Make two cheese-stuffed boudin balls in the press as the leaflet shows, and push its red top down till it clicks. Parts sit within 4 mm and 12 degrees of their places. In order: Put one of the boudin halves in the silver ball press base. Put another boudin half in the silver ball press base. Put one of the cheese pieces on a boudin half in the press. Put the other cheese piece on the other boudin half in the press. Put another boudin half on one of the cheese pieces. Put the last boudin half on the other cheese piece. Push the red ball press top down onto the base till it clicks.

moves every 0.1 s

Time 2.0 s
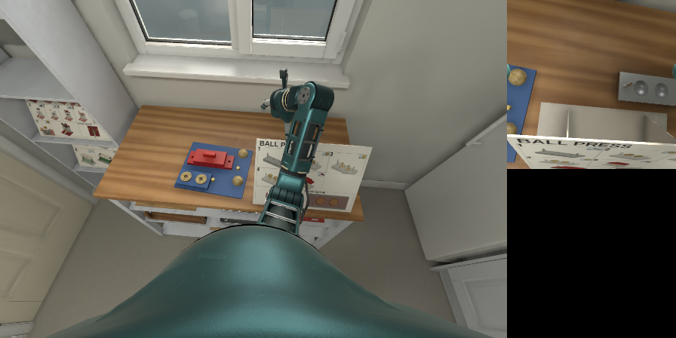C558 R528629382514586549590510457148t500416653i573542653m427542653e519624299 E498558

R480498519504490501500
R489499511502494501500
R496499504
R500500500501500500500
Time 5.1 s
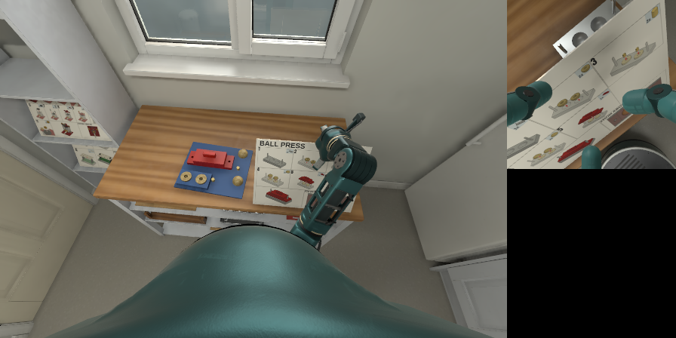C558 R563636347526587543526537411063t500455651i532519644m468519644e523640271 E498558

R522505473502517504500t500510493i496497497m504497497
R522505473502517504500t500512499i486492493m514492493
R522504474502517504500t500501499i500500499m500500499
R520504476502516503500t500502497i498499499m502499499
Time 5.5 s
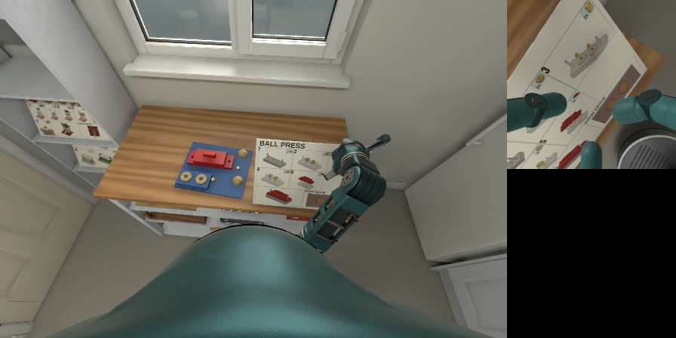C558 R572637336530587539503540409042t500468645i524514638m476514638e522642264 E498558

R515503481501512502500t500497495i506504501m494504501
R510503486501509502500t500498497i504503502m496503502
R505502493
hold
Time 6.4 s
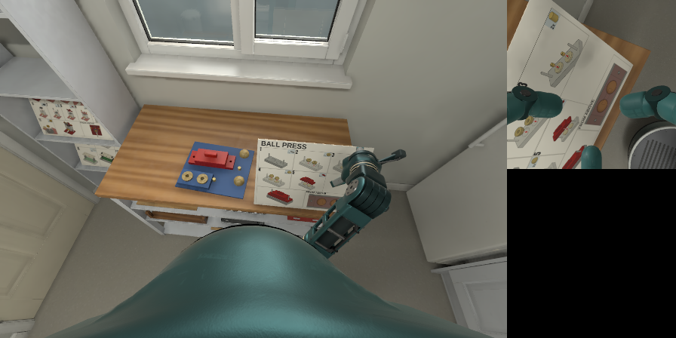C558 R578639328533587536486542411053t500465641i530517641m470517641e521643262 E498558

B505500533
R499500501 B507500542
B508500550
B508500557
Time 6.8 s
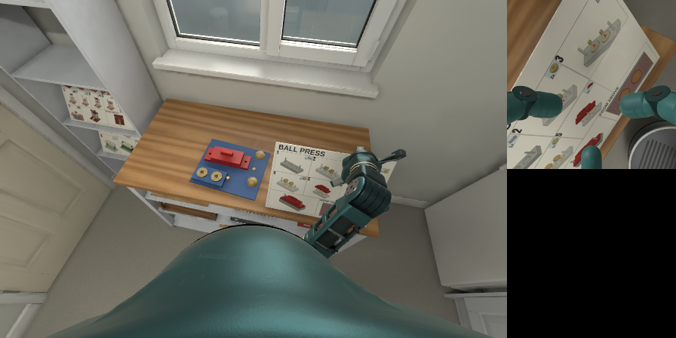C558 R578639328533587536486542410053t500465641i530517641m470517641e521643262 E498558

R499500501 B509501564
B511501570
B512501573
B512501576
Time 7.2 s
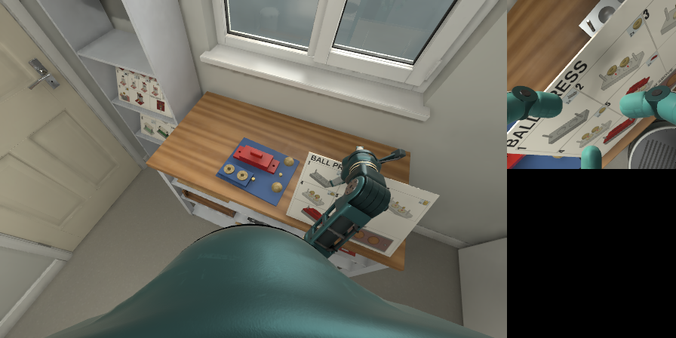C558 R577639329533587536486542410053t500465641i530517641m470517641e521643262 E498558

B512501579
B512501580
B512501580
B512501578
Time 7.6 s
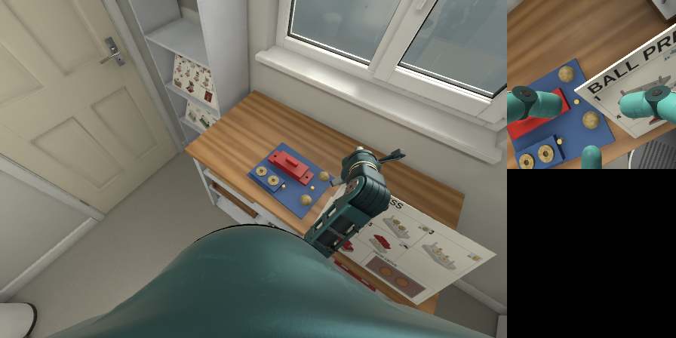C559 R577639328533587536486542410053t500465641i530517641m470517641e519643263 E498558

B511501575
B511501571
B510501567
B509501561
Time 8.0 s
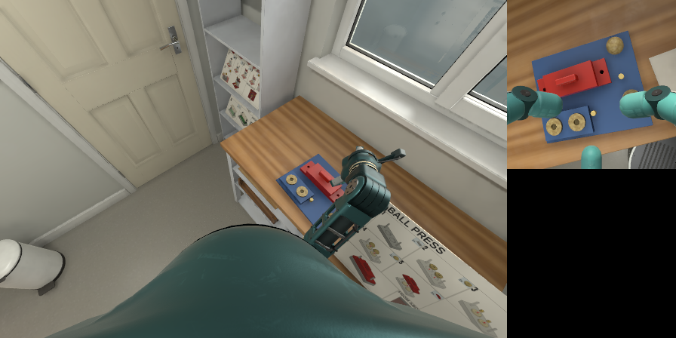C559 R577639328533587536486542410053t500465641i530517641m470517641e521643261 E498558

B508501554
R500500499 B507501546
B506501538
B505501529
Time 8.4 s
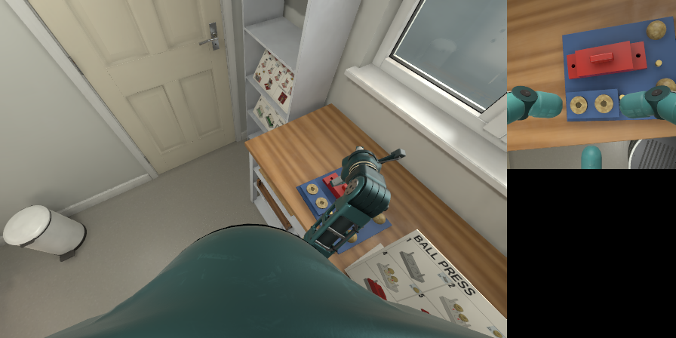C559 R578639328533587536486542410053t500465641i530517641m470517641e521643261 E498558

R501500499 B503500520
B501500511
hold
hold
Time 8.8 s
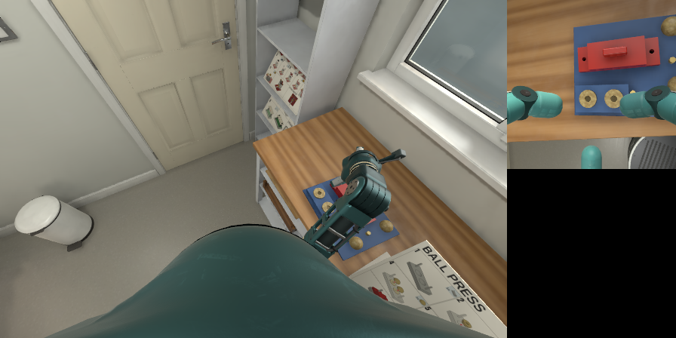C559 R578639328533587536486542410053t500465641i530517641m470517641e521643261 E498558

hold
R500500500
hold
hold
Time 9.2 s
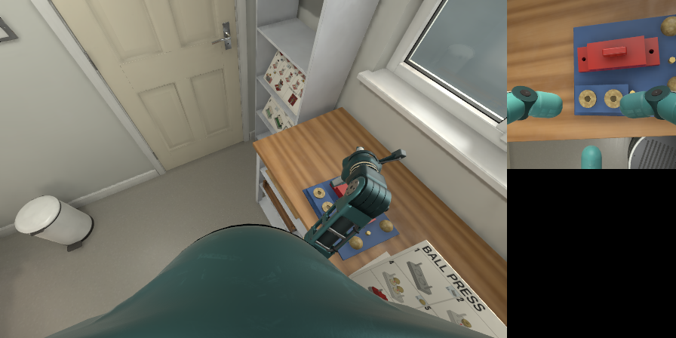C558 R578639328533587536486542410053t500465641i530517641m470517641e521643261 E498558

E492498
E469493
E436486
E405479
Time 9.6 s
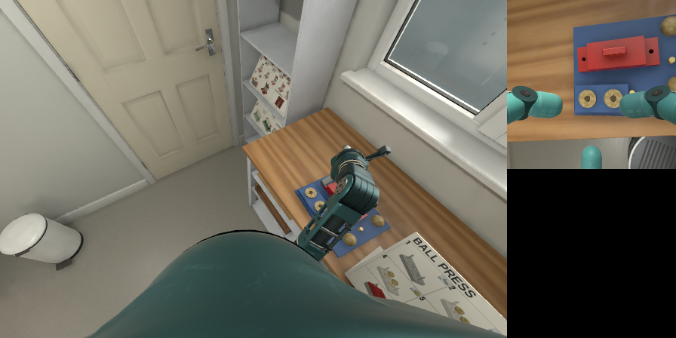C557 R566639336529587539496542409053t500465641i530517641m470517641e517643263 E492557

E385475
E381474
E396478
E426484
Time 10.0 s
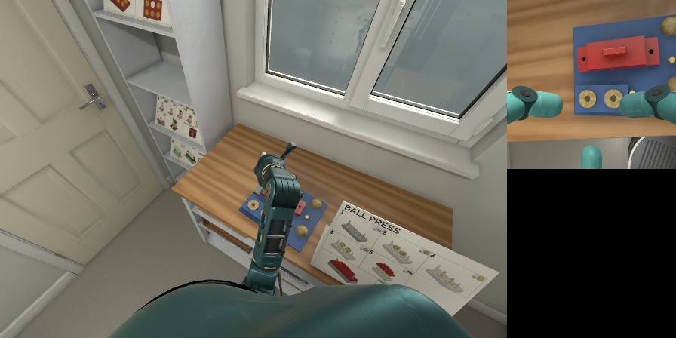C552 R515641353509587548535542416053t500465641i530517641m470517641e502645266 E466551

hold
hold
hold
hold
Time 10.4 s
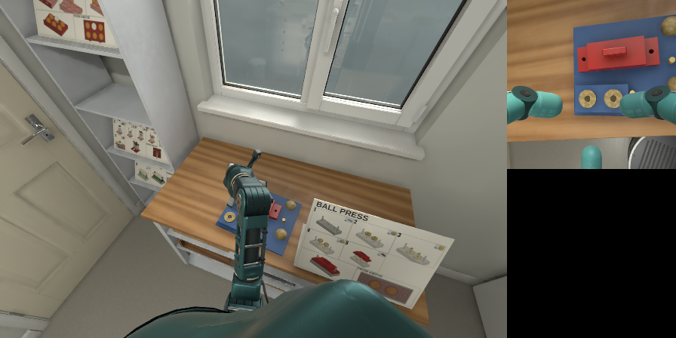C549 R491642353500587549550542425053t500465641i530517641m470517641e494646265 E455549

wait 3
R500501500
R500505500e500505500
R500511500e500511500
R500516500e500517501
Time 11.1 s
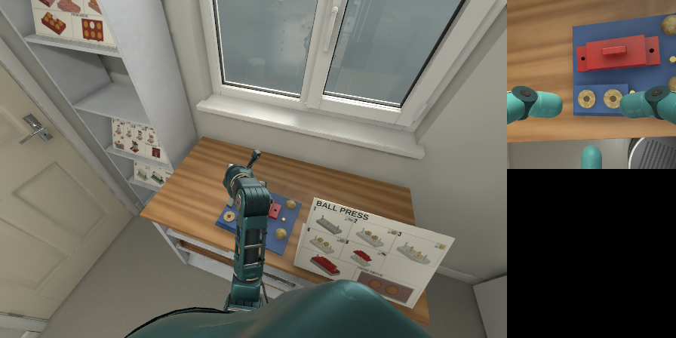C549 R491642353500587549550542425053t500465641i530517641m470517641e494647265 E455549

R500520500e500520500
R500525500e500522497
R500526500e499522496
R500523500e500521498
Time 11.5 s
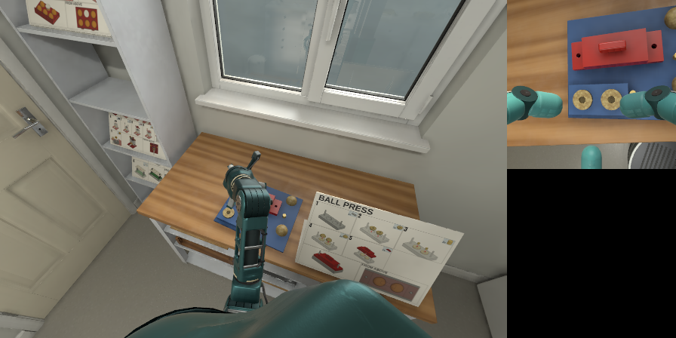C549 R491644353500587549550542425053t500465641i530517641m470517641e494648264 E455549

R500520500e500520500
R500518500e500520501
R500519500e500520501
R500521500e500520500
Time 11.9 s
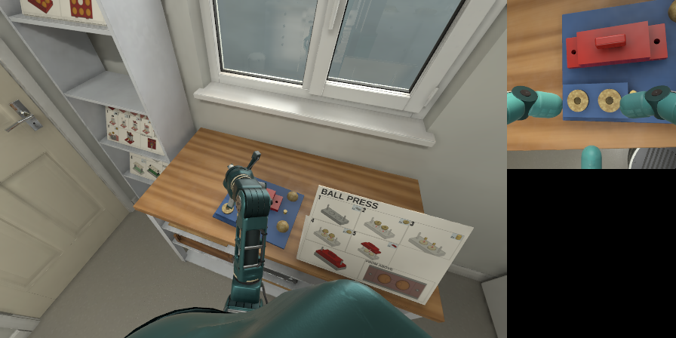C549 R491644353500587549550542425053t500465641i530517641m470517641e494647264 E455549

R500520500e500520500
R499519500e500520500
R500520500e500520500
R500521500e500521500
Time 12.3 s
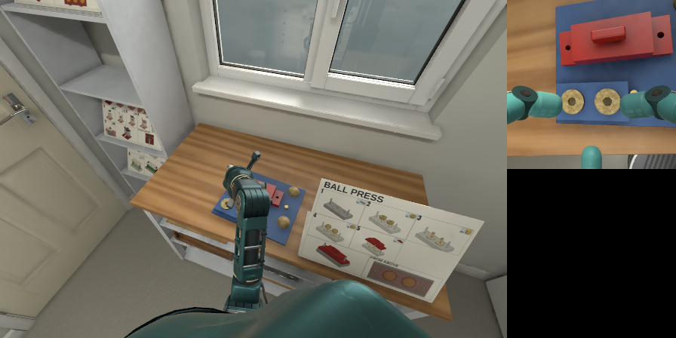C549 R491644353500587549550542425053t500465641i530517641m470517641e494648264 E455549

R500521500e500521500
R500519500e500520501
R500519499e500520501
R500520500e500521500
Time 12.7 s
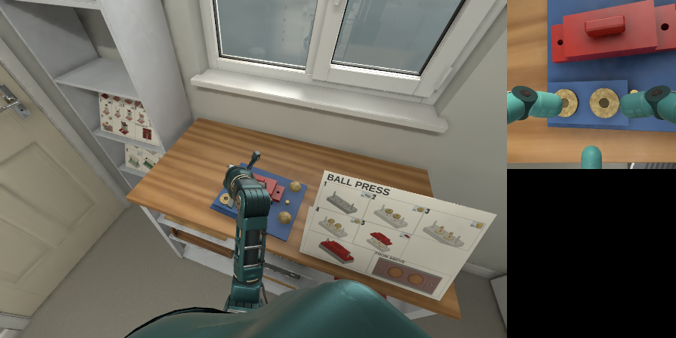C549 R491644353500587549550542425053t500465641i530517641m470517641e494647264 E455549

R500521500e500521500
R500518500e500520502
R500512500e500517505
R500506500e500510504
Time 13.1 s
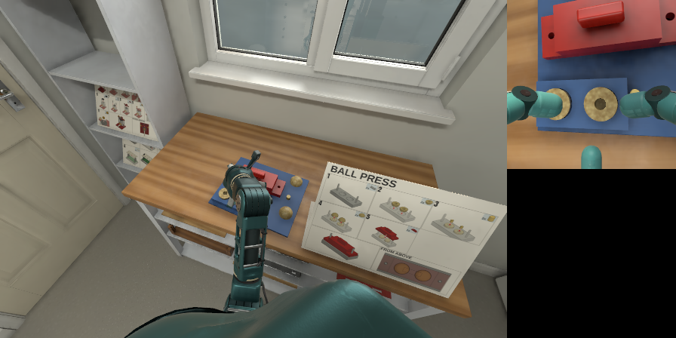C549 R491642353500587549550542425053t500465641i530517641m470517641e494646265 E455549

hold
hold
R499506501496500500500t500499501i502501502m498501502
R499513502491500500500t500498503i503502504m497502504
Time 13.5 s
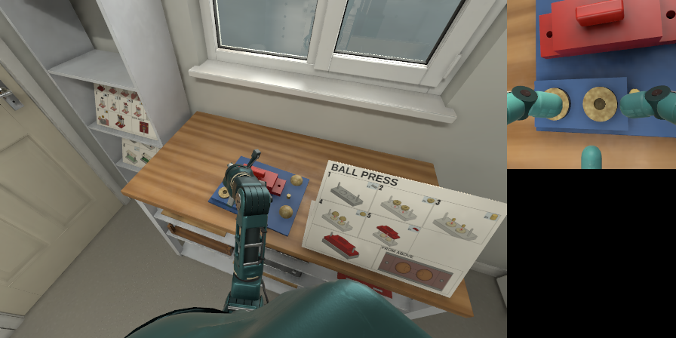C549 R491643353500588547550540424054t500464641i531518641m469518641e494646266 E455549

R498518504486500500500
R498522505483499500500
R498524505482499499500
R498525505482500499500
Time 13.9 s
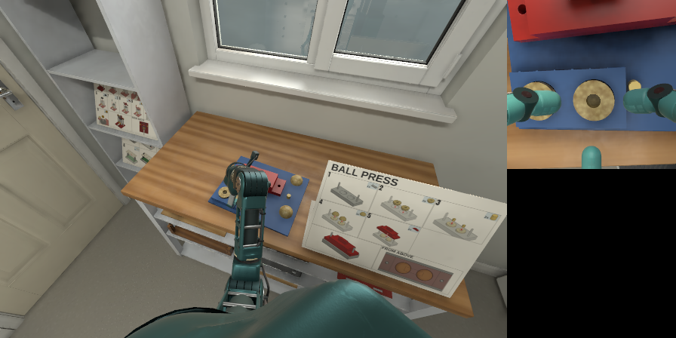C549 R490652354500597524551521417060t500463644i533519645m467519645e494642275 E455549

R498524504482500500500t500499501
R498522503484500500500
R499521502490500500500
R499519501495500500500
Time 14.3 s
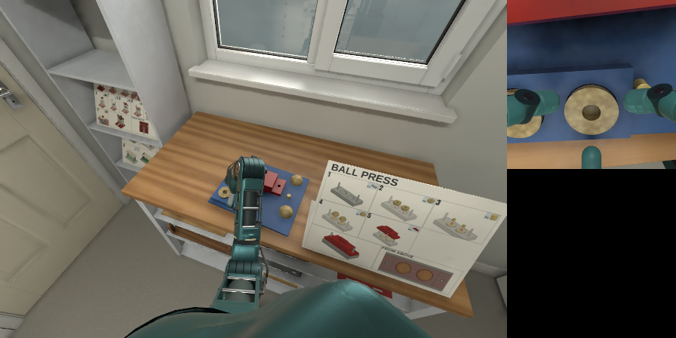C549 R489663355500600502551501414060t500462645i533519645m467519645e494638282 E455549

R500512500
hold
hold
R501502499t500502497i498499498m501499498
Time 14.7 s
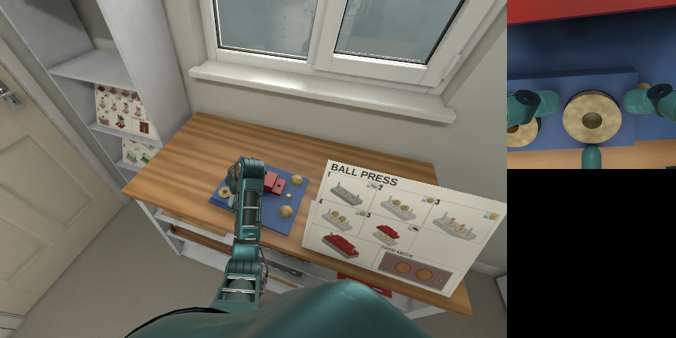C549 R489664356500600501551501414059t500463644i533519644m467519644e494638283 E455549

R501500499t500503499i496498499m504498499
R501499500i496497499m504497499
Rt500502500i497498499m504498499
R500500499
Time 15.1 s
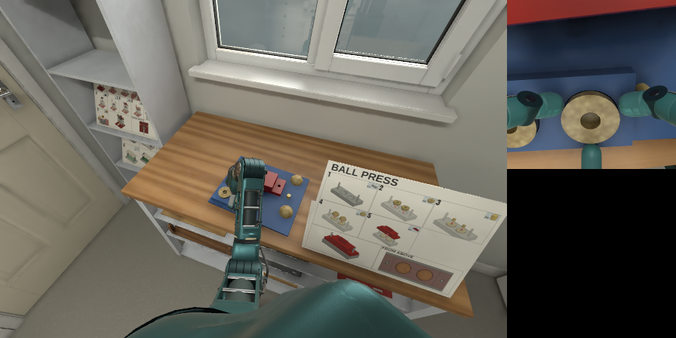C549 R490664355500600500551500414051t500465643i529517643m471517643e494638282 E455549

R500502500t500499498i502501500m498501500
R500503500t500500499i499499499m501500499
R500504500t500501500
R500504500t500502500i498499498m502499498
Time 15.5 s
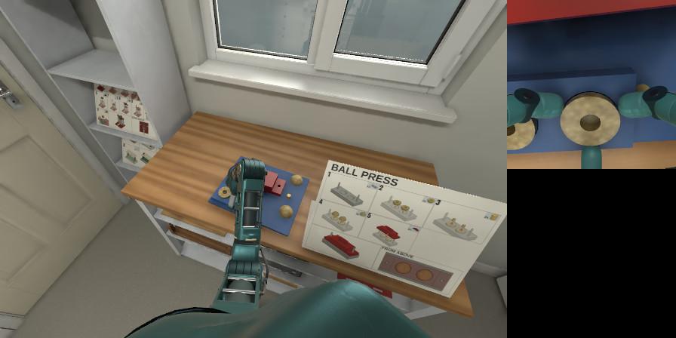C549 R490665355500600500551500414050t500466641i529517642m471517641e494638282 E455549

R500505499t500501499i498499498
Rt500501499m501499498
Rt500498500i503502500m497502500
Rt500500498m499501497
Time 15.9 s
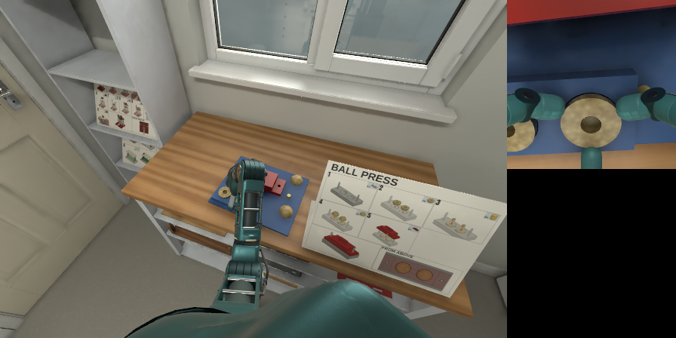C549 R490665355500600501551501414048t500467640i527516640m472516640e494639281 E455549

Rt500504497m502499497
hold
Rt500504498m503498499
Rt500498501i501501500m501499499
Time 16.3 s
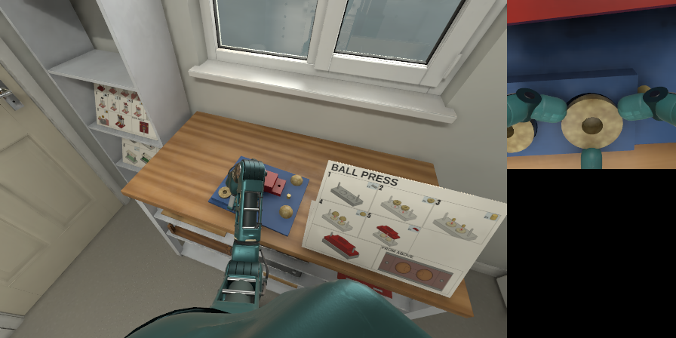C549 R490666355500600501551500414046t500469637i528516639m473515637e494639281 E455549

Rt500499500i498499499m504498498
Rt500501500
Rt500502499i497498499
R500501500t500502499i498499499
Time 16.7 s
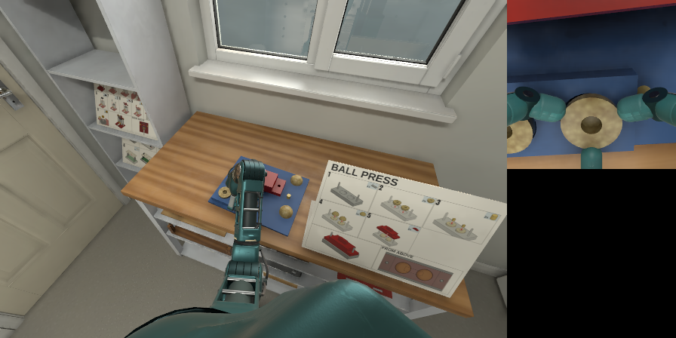C549 R490666355500600500551500414045t500468638i528516638m475514636e494639281 E455549

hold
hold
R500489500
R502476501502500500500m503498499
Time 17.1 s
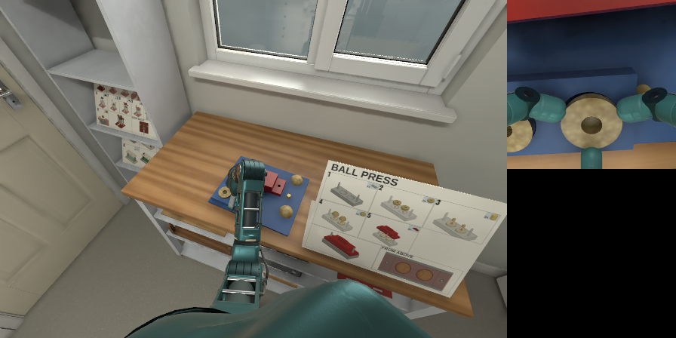C549 R490666355500600500551500414045t500468637i527516638m475514636e494638282 E455549

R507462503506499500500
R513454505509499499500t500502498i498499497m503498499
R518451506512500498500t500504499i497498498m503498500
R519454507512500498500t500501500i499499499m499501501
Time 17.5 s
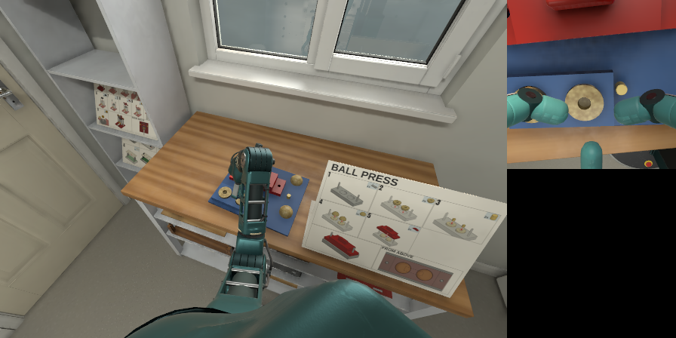C549 R494648357501599511552509415039t500470636i525515636m478513635e497635286 E455549

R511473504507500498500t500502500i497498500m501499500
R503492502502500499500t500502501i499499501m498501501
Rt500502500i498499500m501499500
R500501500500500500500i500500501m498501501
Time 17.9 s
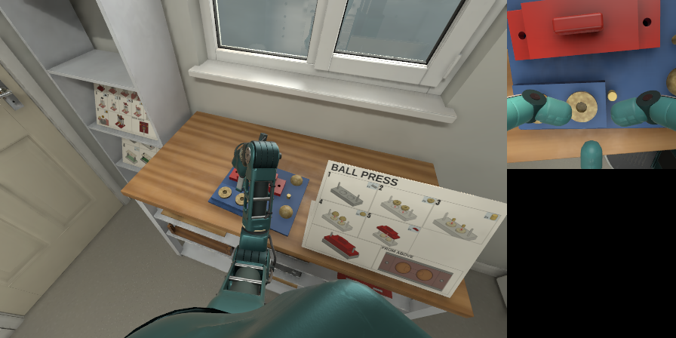C549 R498639359503598520552515416035t500474636i523513636m478512636e499634288 E455549

hold
R500500500t500498500i502501500m497502500
R497505499498499500500t500493502i506504502m493504502
R493512497495499501500t500492503i507504504m492504504
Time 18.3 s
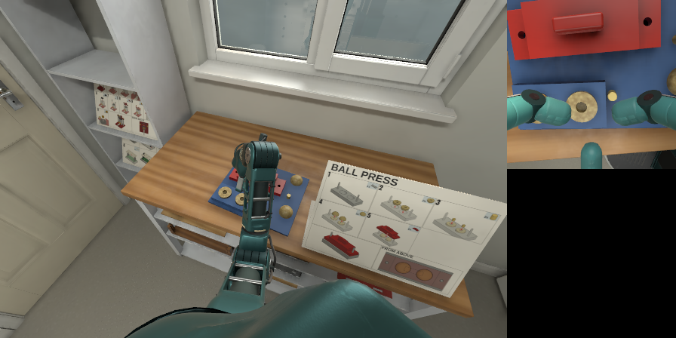C549 R498639359503598520552515416038t500473636i524514636m476514636e498634288 E455549

R488522495492498501500t500494503
R485530494490497501500
R486533495490497501500
R489533497491498501500
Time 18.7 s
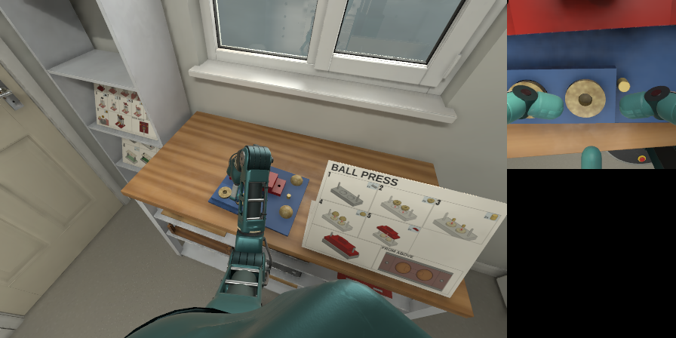C549 R492651356501600505556504417053t500466639i530517640m470518640e496635286 E455549

R493527498495499501500
R498519499498499501500
R500510499
R500504500
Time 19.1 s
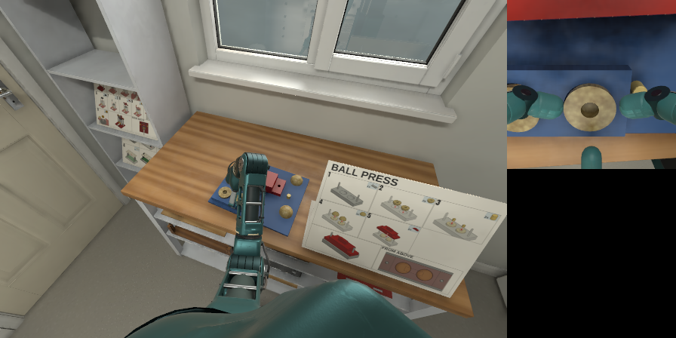C549 R490660355500600500557500418053t500466640i530517640m470518640e495637284 E455549

hold
hold
R500505500
R500511500
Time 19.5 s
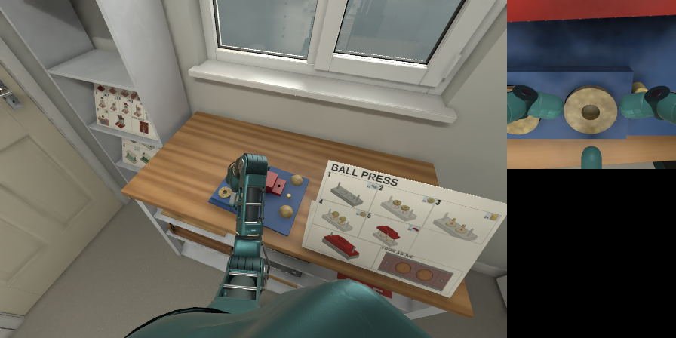C549 R490661355500600500557500418053t500466640i530517640m470518640e495637284 E455549

R500514500
R500512500
R500507500
hold
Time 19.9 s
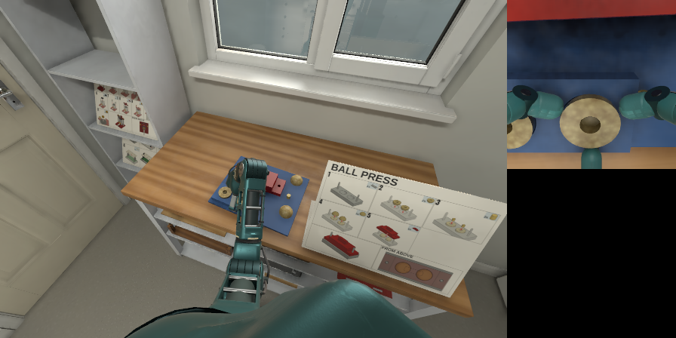C549 R490666356500600500557500418053t500466640i530517640m470518640e495638283 E455549

Ri501501501m500500501
Rt500502498i498499497m503498497
Rt500506497i496498497m505497497
Rt500505497
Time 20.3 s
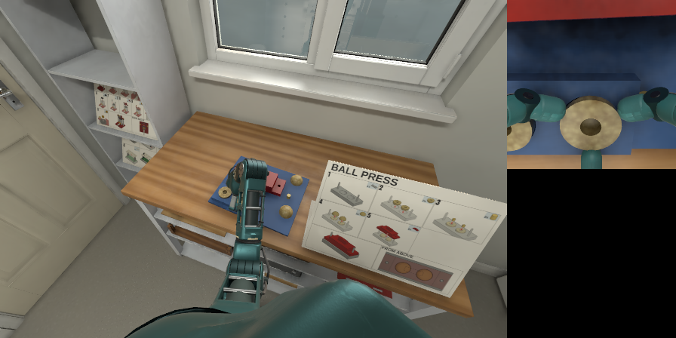C549 R490666356500600500557500418047t500469637i528516637m472516637e495638282 E455549

Rt500503499i496498499m504498499
Rt500498502i499500500m501500500
Rt500499501i498499499m502499499
hold
Rt500501499i497498498m504498498
Rt500502498
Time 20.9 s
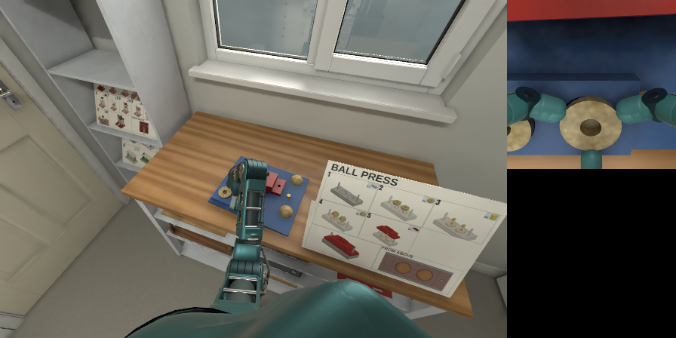C549 R490666355500600500557500418046t500468637i527515637m473516637e495638282 E455549

hold
hold
R500494500
R500488500
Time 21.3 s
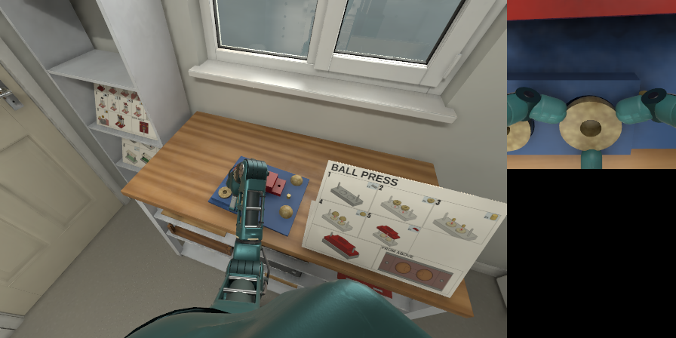C549 R490666355500600500557500418045t500469636i526515636m474515636e495638282 E455549

R500480501
R502473501502500500500
R507464502505501499500
R513456503508501499500
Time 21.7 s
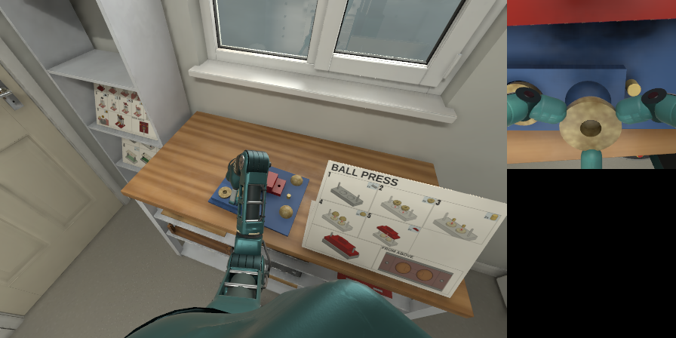C549 R491654356501600504556503417045t500469636i526515636m474515636e496636286 E455549

R518453504511501498500
R521453505513501498500
R522453506514501498500
R523454507513501497500
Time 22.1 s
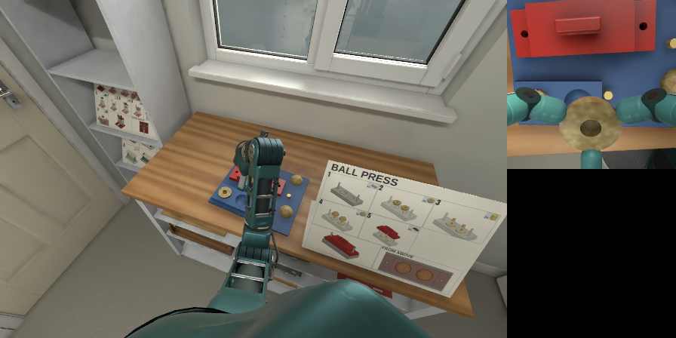C549 R500633359504597523555518419045t500469636i526515636m474515636e501632290 E455549

R523455507512501497500
R523455508511501498500
R524454508511501498500
R524455509510501498500
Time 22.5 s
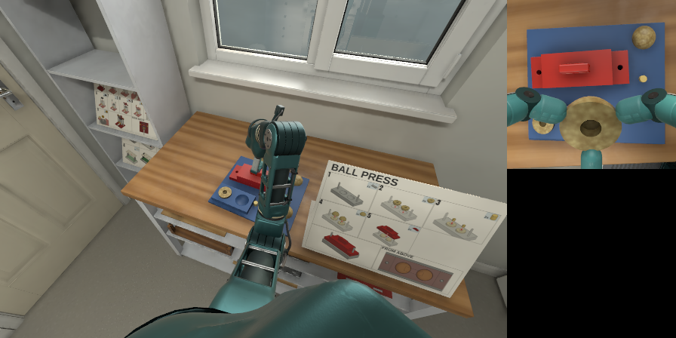C549 R511613362508591540555530422045t500469636i526515636m474515636e508624297 E455549

R523456509508501498500
R522458509507501498500
R517467507505501498500
R512478504503501499500
